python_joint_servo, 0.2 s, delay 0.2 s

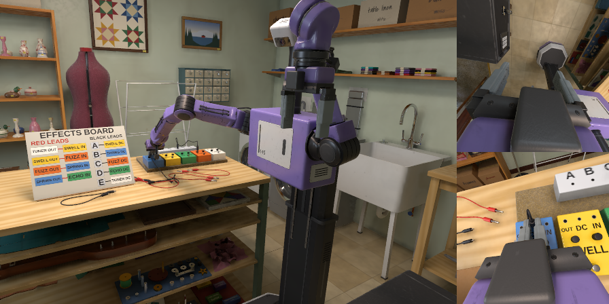R joints 107 17 -58 85 69 -7 2, 355 -800 945, -1 -77 -63, -100 2 -1, 11. L joints 170 -20 -47 93 59 -115 -6, 383 396 1303, 0 0 -100, 0 -100 0, 94. Torso joints 773. Base. Camera 848 855 1413, -50 -82 -26, -86 51 3
right.servo_j([1.866, 0.298, -1.013, 1.489, 1.209, -0.118, 0.031])
right.gripper.move(0.011)
left.servo_j([2.963, -0.346, -0.815, 1.623, 1.037, -2.015, -0.110])
left.gripper.move(0.094)
torso.move(0.773)
base.move(0.000, 0.000, 0.000)

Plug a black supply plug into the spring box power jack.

right.servo_j([1.844, 0.272, -1.045, 1.491, 1.219, -0.170, 0.081])
right.gripper.move(0.000)
left.servo_j([2.962, -0.344, -0.815, 1.621, 1.037, -2.017, -0.108])
base.move(0.000, 0.000, -0.001)
